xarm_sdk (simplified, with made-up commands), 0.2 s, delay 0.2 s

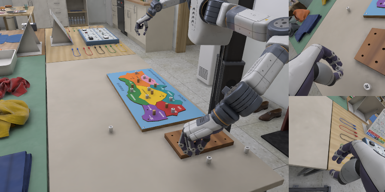R 399 -480 169, 0 0 -100, 100 0 0, 23, tips 15 28 124, 24 66 125, 6 66 125, -10 40 66, -21 40 59. L 242 737 75, 0 1 -100, -99 16 1, 8, tips 15 -36 124, 23 -60 125, 6 -58 124, -10 -42 56, -22 -42 51. Base. Camera 406 1294 549, -2 -89 -46, -100 1 1
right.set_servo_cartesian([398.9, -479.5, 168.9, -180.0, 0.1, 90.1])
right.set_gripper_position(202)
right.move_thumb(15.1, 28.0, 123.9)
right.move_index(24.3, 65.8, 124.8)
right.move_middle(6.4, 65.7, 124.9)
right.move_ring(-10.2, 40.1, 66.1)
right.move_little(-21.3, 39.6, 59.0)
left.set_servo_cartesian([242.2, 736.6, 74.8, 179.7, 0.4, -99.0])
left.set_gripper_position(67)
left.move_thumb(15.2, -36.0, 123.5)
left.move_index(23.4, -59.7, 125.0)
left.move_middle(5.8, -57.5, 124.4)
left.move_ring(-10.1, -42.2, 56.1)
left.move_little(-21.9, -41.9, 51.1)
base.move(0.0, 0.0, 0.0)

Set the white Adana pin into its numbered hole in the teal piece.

right.set_servo_cartesian([399.0, -479.5, 168.7, -179.9, 0.1, 90.1])
right.set_gripper_position(204)
right.move_thumb(15.2, 27.5, 124.0)
right.move_index(24.4, 65.9, 124.8)
right.move_middle(6.3, 66.5, 124.9)
right.move_ring(-10.3, 40.0, 66.1)
right.move_little(-21.0, 39.6, 59.1)
left.set_servo_cartesian([255.5, 624.6, 76.8, 180.0, -0.8, -119.5])
left.set_gripper_position(0)
left.move_thumb(16.2, -45.4, 120.4)
left.move_index(22.2, -53.6, 123.0)
left.move_middle(5.6, -53.6, 122.7)
left.move_ring(-10.3, -42.4, 56.0)
left.move_little(-21.7, -42.2, 50.6)
base.move(-0.1, 0.1, 0.0)
